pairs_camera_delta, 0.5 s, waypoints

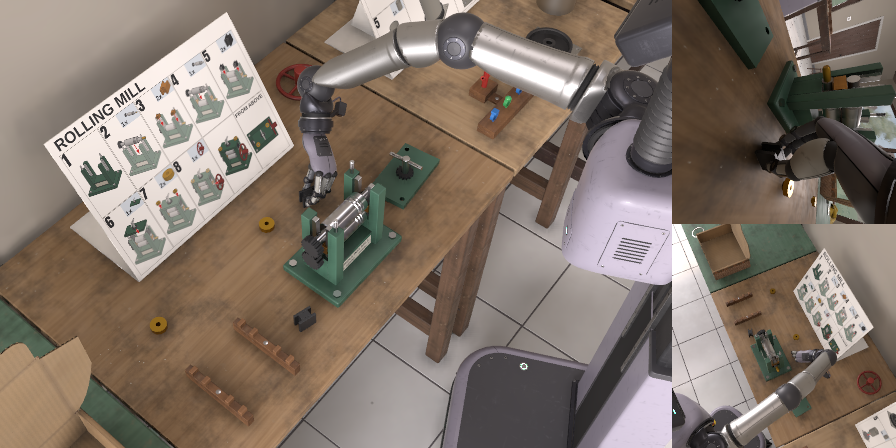R -48 -64 1550, -40 71 59, 49 70 -52, 15, tips 12 28 106, 18 56 107, 3 56 107, -10 70 102. Base. Camera 1241, 0 -59 -81

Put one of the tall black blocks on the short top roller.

position x=-21 y=-115 z=-115 rotation rx=-0.1 ry=+15.1 rz=+20.7 grip=-15 thumb thumb_x=+1 thumb_y=+19 thumb_z=-6 index index_x=-1 index_y=-8 index_z=-2 middle middle_x=+0 middle_y=-9 middle_z=-3 ring ring_x=+0 ring_y=+0 ring_z=+0 | base forward=+0 left=+0 turn_left=+0.0
